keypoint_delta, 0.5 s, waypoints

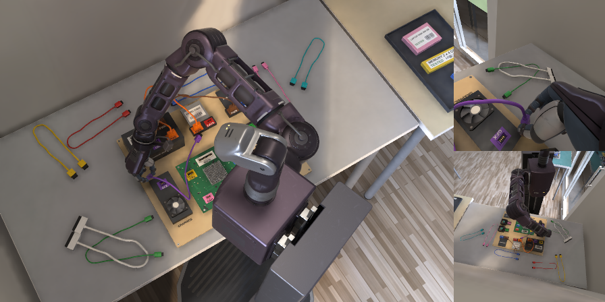R -170 1482 563, 31 94 -11, -72 16 -68, 6, tips 12 26 104, 13 51 105, 6 38 53, -9 36 47, -18 35 43. Base. Camera 1583, 3 92 40, 100 -3 0

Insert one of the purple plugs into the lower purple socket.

R533527556495473399498465414t501508498i501492497m500500500r501499501l500500500 B500499500
